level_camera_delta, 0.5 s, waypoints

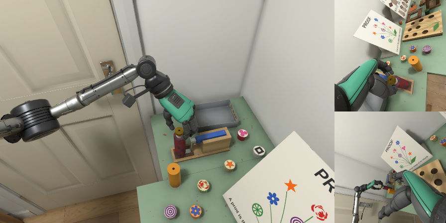R -26 449 -41, -31 -10 94, 91 26 33, 96, tips 15 -12 123, 21 106 124, 4 106 125, -13 107 122, -28 104 102. L -4 542 383, -1 100 2, -82 -2 58, 35, tips 15 -22 125, 24 -72 126, 6 -72 125, -10 -40 65, -21 -40 58. Base. Camera 691, -6 76 65, 100 7 0

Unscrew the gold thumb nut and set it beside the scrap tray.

R500500500 L501498501498581501501t500500500i500500500m500499500r500500500l500501501 B500500500
